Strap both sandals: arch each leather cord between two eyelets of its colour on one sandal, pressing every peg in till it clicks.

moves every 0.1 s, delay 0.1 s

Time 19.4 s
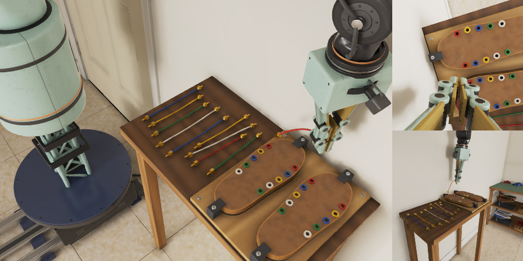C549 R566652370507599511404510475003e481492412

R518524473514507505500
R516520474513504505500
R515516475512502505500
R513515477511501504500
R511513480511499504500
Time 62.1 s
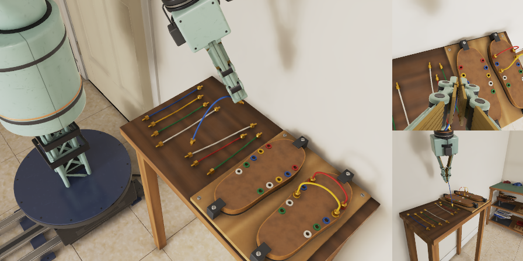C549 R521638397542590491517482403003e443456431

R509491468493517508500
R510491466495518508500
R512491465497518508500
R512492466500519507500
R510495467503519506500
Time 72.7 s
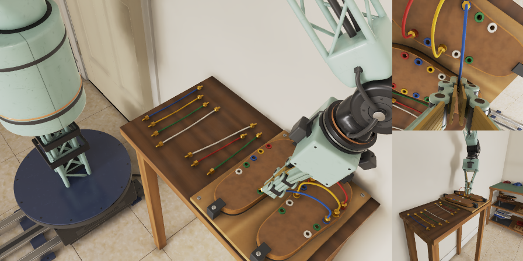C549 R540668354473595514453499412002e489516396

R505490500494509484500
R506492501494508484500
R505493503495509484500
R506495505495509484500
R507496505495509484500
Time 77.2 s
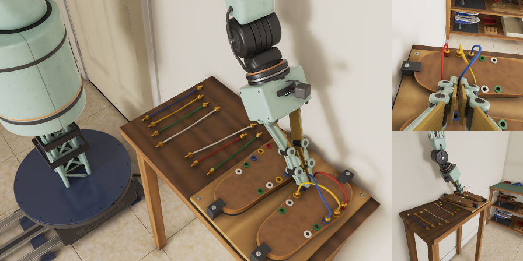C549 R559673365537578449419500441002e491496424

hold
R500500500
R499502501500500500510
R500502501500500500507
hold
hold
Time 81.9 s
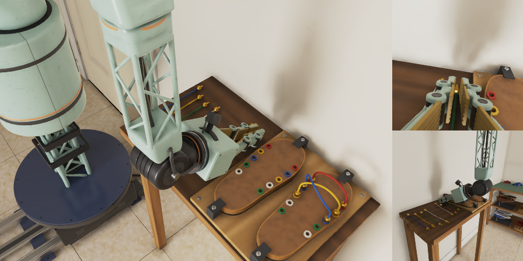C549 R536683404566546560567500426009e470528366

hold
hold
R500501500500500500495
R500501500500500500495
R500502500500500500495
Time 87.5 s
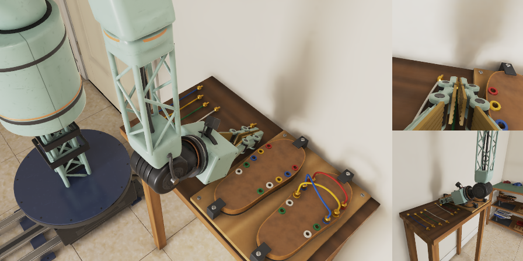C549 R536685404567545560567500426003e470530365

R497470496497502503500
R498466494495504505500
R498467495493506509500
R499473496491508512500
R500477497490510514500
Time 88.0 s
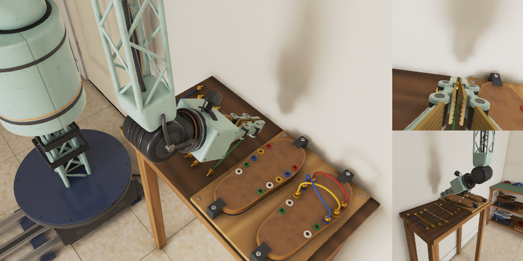C549 R535670402566555551561500421003e465511373

R500478498490511514500
R500478497489512513500
R500477496488512512500
R499476494487513511500
R499476492487513510500
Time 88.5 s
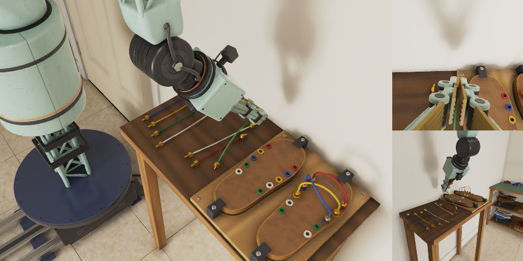C549 R535660400561574529546497411003e460484397

R500478490488514509500
R501480488488515509500
R501481487489516509500
R501482485490516509500
R502484482493517510500
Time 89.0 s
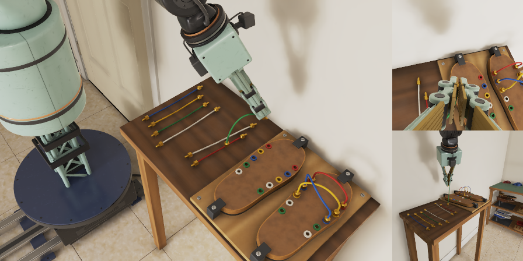C549 R534648394551586497522484404003e455467420

R504486479495518510500
R505487476496518509500
R505489475497519508500
R506489473498519508500
R507489472499519507500
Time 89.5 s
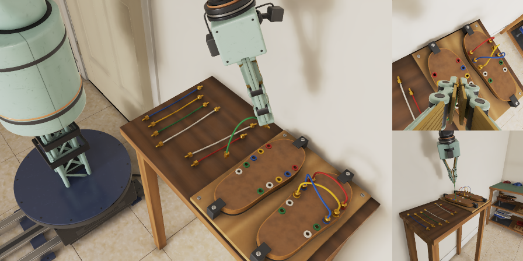C549 R535643384535591480497479402003e455463431

R507491472501519507500
R506495473503519506500
R506498475505519505500
R505500477507518504500
R506503478508517504500
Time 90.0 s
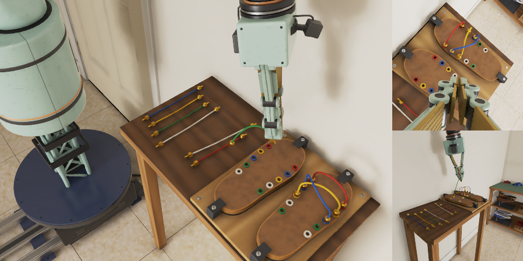C549 R537639371516596476467482407003e460466428

R506505480509516503500
R507509482510516503500
R507511482510516503500
R510514482511514505500
R512517480512512507500
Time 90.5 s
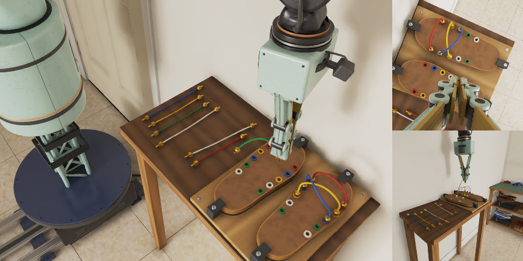C549 R541643360503600492439495421003e466476417

R517520479511508508500
R519522478510504509500
R520522479509502509500
R520521480508501509500
R519520482508500508500
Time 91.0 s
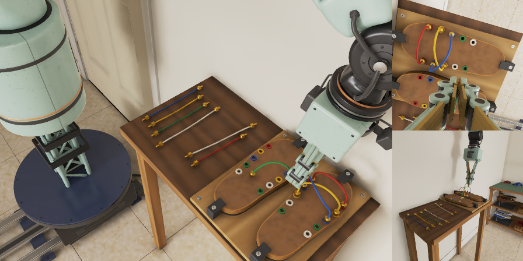C549 R550653350486598512431499427003e480501400

R519519483507500508500
R516519484507500507500
R515517486506499506500
R514516486506499506500
R515516487505500505500
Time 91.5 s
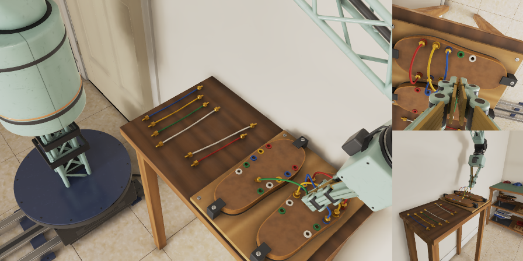C549 R557660342474594524431499427003e493533387

R515519486503500503500
R515518486502499501500
R513516488
R509513492500500500500
R504506496
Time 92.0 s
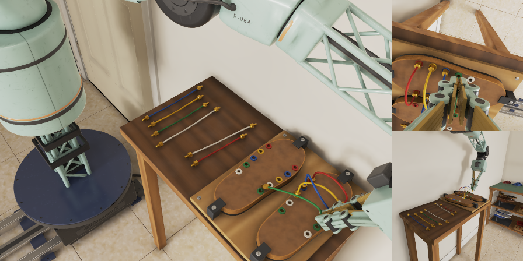C549 R565669335469590529432500427003e500565381

hold
hold
hold
R501503500
R501505500
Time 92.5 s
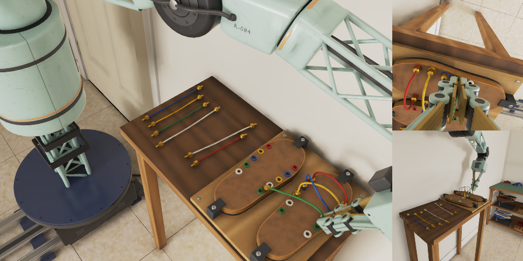C549 R566670334469591529432500427003e500569380

R500507500
R500505500
R500505500
R500505500
R500506500
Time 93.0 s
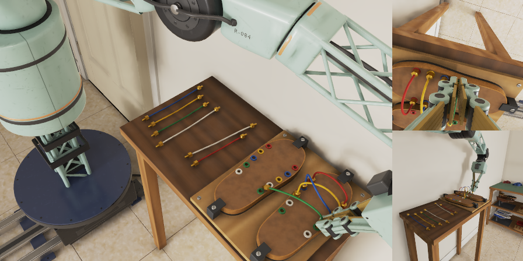C549 R566673334469591529432500427003e501571380

R500508500
R500510501
R499511501
R498513501
R498515502
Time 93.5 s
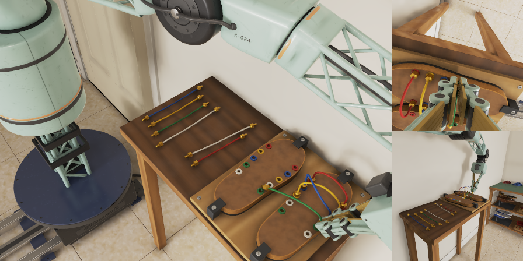C549 R566674334469591529432500427003e501572380

hold
hold
R499511501
hold
R499510501
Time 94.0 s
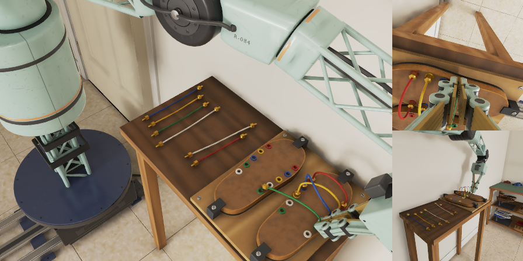C549 R566675334469590529432500427003e501573380

R500505500
R500500500
R500498500
R500498500
hold
hold
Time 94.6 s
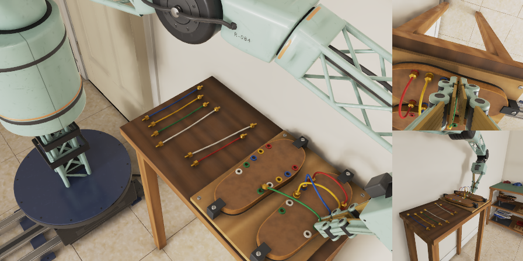C549 R566674334469591529432500427003e501572380

hold
R501500500
R501502500500500500507
hold
hold
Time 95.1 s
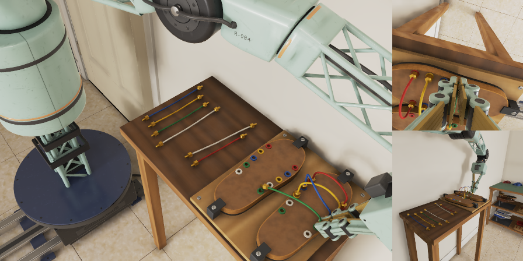C549 R566675334469591529432500427003e501572380

hold
R500499499
R501492498
R502483497500500500513
R499471501
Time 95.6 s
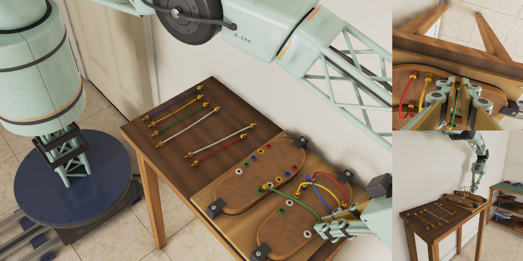C549 R566674334469591529432500427010e501572380

R494464506
R488458512
R485460515500500499500
R480470519
R474485524500501500500
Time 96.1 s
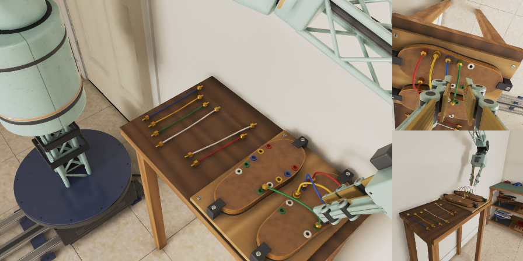C549 R563657338470591529432500427023e497550383

R472502527
R472516526
R476526523500500500500
R480528519
R485523514
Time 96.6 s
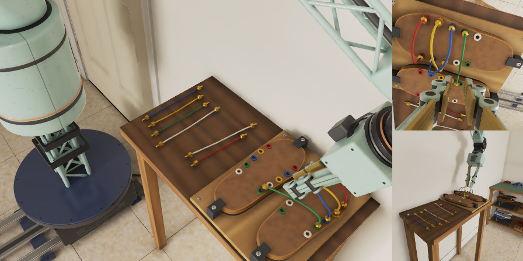C549 R549659350470591529431500428023e491526389

R490518509
R494514505
R498507502
hold
hold
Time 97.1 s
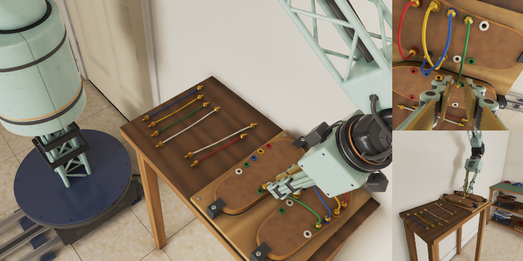C549 R544667355470591529431500428023e491525390

R495503504499501499500
R492508507498502498487
R492512507
R496514503499501499500
R498513502
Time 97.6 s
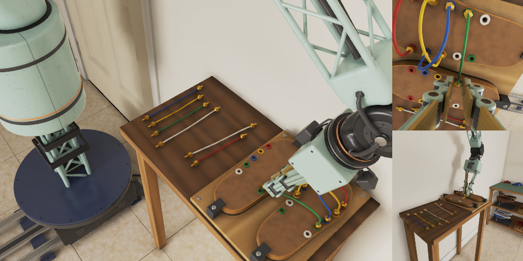C549 R542670357472592528430500429011e489522391

R498509501
hold
R500502500
R500500500500500500490
hold
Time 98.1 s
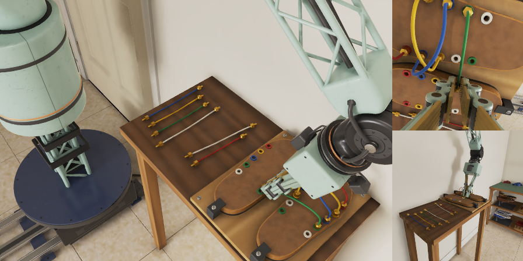C549 R541674358473592528429500429010e490524390

hold
hold
hold
hold
hold
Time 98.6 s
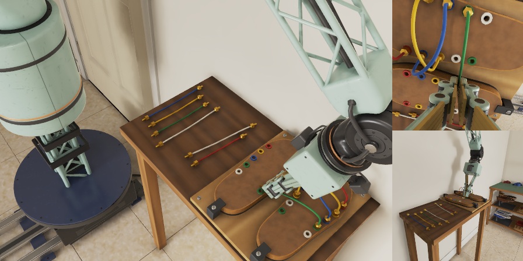C549 R541674358473592528429500429002e490524390

hold
hold
hold
R502493498499500499500
R504487496498499498500
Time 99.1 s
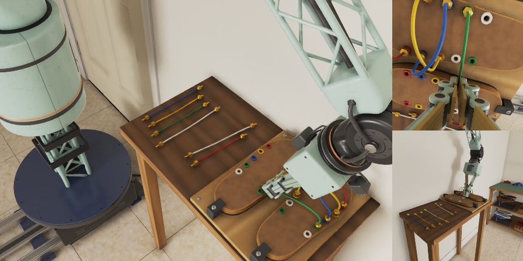C549 R541674358473592528429500429003e490524390

R503485496495497495500
R502491498492494493500
R500493499489492490500
R502494499487491489500
R501493499487491489500
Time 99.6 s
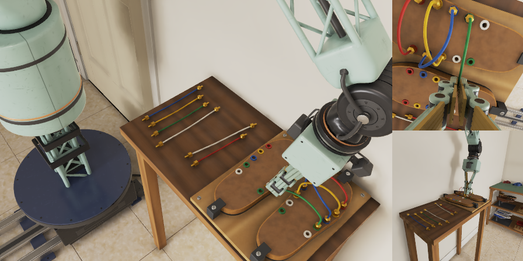C549 R543669356480597516435499424002e486512396

R501494499487491489500
R501494498487490489500
R501494498486490490500
R501495497487490490500
R501496497488490489500
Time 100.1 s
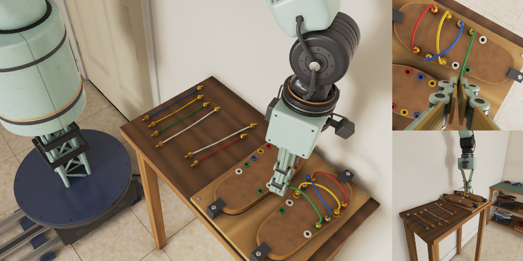C549 R543667355499600492448492415003e479494406

R500497495489490488500
R500497496491490487500
R500498495493490485500
R500499494496490484500
R499501493498491483500
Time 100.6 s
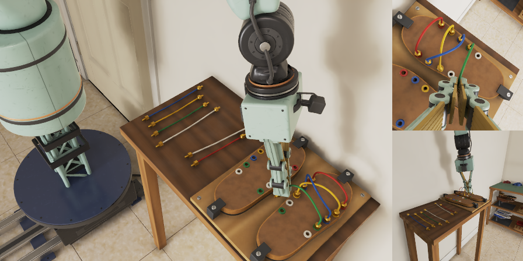C549 R543665353523594476461486409003e472485409

R498502492498492483500
R497503494500493483500
R498502493502494484500
R499503494504494486500
R499504495504495489500
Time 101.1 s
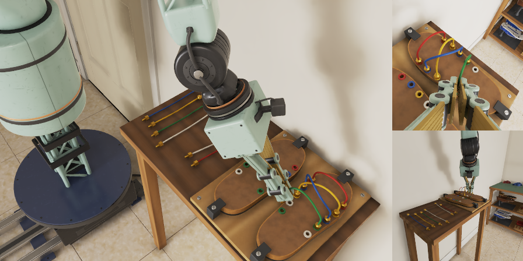C549 R543665350550584477470492405002e464486398

R500507495503497493500
R500509495501499496500
R501508497
hold
R500500500
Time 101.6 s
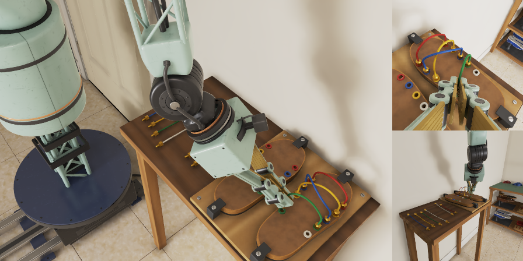C549 R543668348562577484475500403002e462492389

hold
hold
R500503499
R499505499
R499507500
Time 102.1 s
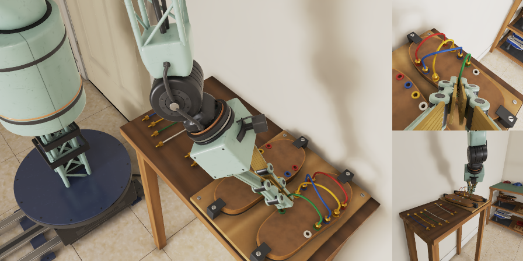C549 R543669348562577484475499403002e463492389

R499506501
R500506500
R500506500
R500506500
R500508500
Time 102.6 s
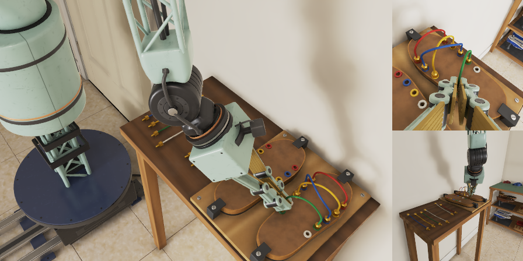C549 R542671348562577483475499403002e464494388

R501510499
R502510499
R504512499
R504514499
R504512499
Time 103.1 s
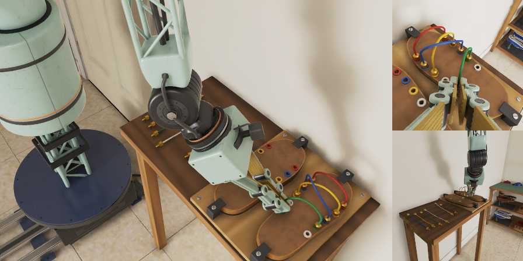C549 R542674348563576484475500403002e465496387

hold
hold
R501505500
R500500500
R500498500
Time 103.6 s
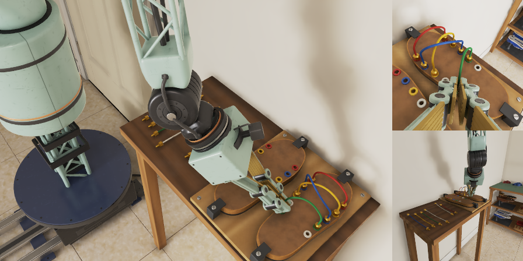C549 R542674348563576483475499403002e465496387

R500497500
hold
hold
hold
R499500500
R499502500500500500510
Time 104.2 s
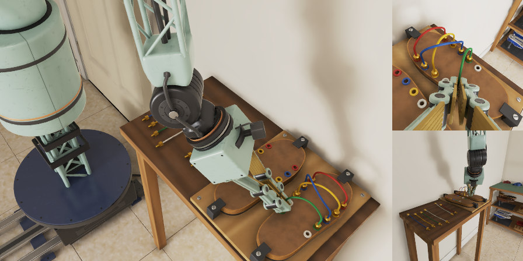C549 R543673348562577484475500403002e465496387

R499501500500500500507
hold
hold
hold
R495495504500499500500
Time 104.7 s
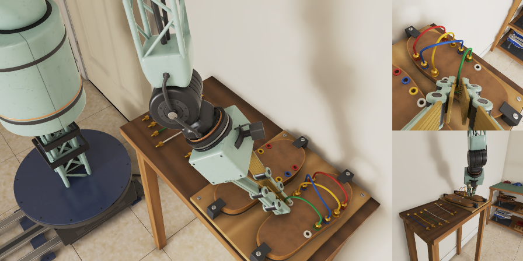C549 R542673348562577484475500403009e465496387

R490490510500497499500
R488489522499493496500
R489494534499489494500
R489497544500485492500
R489498549500482491500
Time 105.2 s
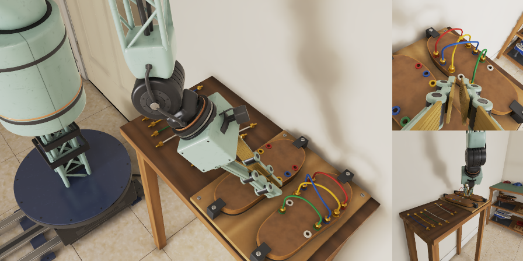C549 R538670358567573489485499401009e462493388

R490500550501481491500
R492501552502481490500
R492501552503481490500
R492502551504480490500
R492503550504480490500
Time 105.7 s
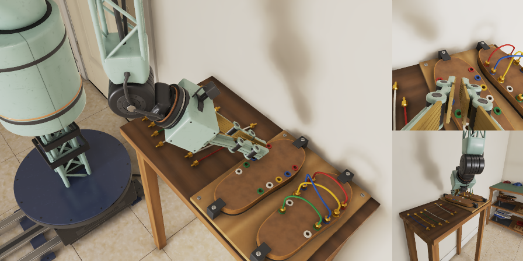C549 R533669384578562511515498401009e462498382

R492504550505480490500
R493505549505481491500
R495506544505482492500
R498511536505485493500
R500515527504489495500
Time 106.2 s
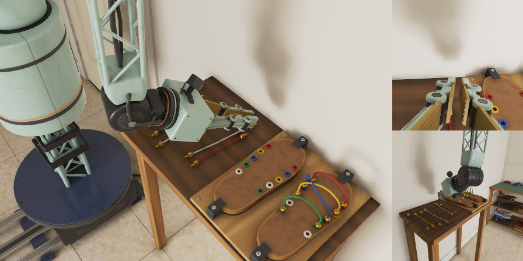C549 R530671408578550537543499410009e465510375

R502517516503493497500
R503515508
R502510501
hold
hold
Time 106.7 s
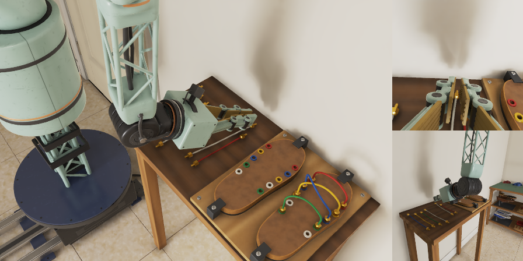C549 R531678414577545545551500414009e471521371

hold
R502506501500501500500
R504512501500502500500
R504516502
R502515501500501500500
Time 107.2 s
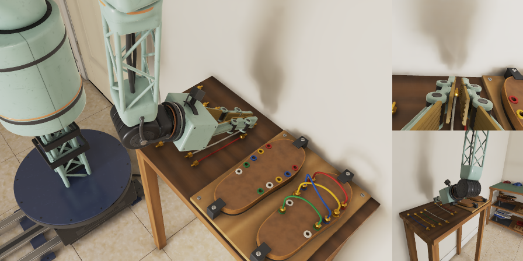C549 R532681414577545544549500413009e472524371

R501512500
R501508500
R500504501
hold
R500502500500501501495
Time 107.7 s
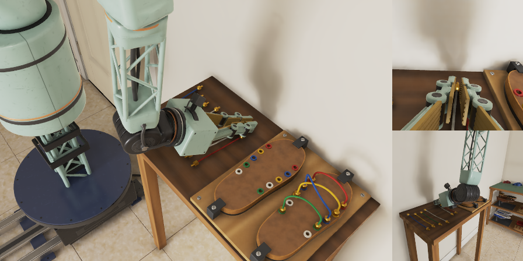C549 R532685414578545544549500413009e474529369

R500502500500500501495
R500502500500500501495
hold
hold
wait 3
R499492500
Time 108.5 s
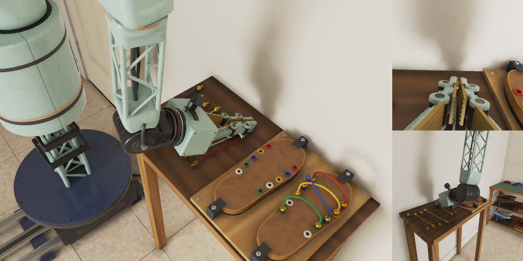C549 R533685414578545543548500412003e475529369

R498482499499500500500
R496468497498501501500
R495462494496501502500
R496462494493501505500
R497467494491502508500
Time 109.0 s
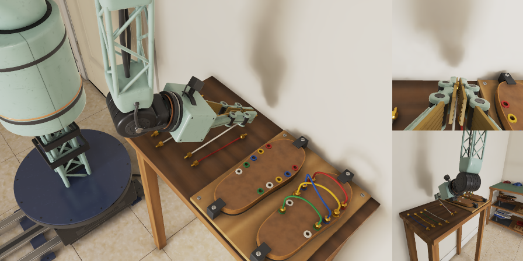C549 R531672413578548540547497412003e470516374

R499469496490502510500
R498469496489503511500
R498469494487504511500
R497468494486505511500
R497466492486506510500
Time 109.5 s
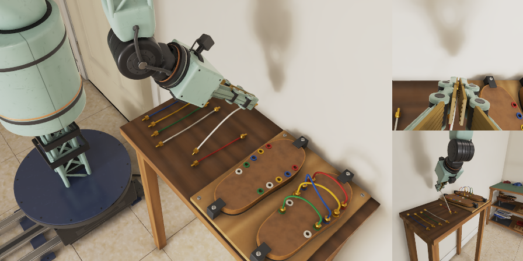C549 R530656410570567525544488411003e460485396

R497465488486507510500
R497465484485509510500
R497467479485511511500
R497470475486513511500
R498476469489514511500
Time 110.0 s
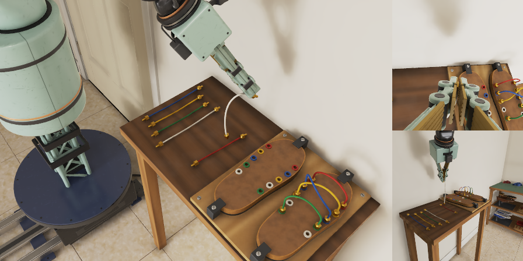C549 R528640403560580501535475410003e447461424

R499479464491515511500
R500484460494517512500
R501487457498518511500
R501491454500518510500
R501492450501518510500
